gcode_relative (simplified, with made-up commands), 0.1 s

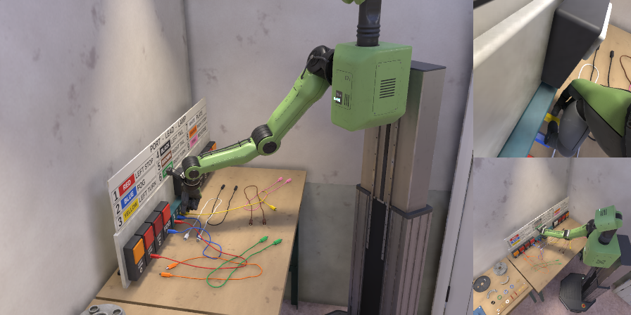R 541 -397 45, 40 19 -90, -55 -74 -40, 3, tips 16 34 105, 18 60 109, 7 45 63, -10 43 56. Base. Camera 927 1007 877, -37 -84 -39, -91 42 -4

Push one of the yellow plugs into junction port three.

G91 G1 X-7.4 Y-0.1 Z10.1 A-0.7 B0.6 C0.0 S9.6
M100 (thumb) 0.0 -2.2 0.5
M100 (index) -0.6 3.3 -0.2
M100 (middle) 0.0 -0.5 2.4
M100 (ring) 0.0 -1.0 2.0
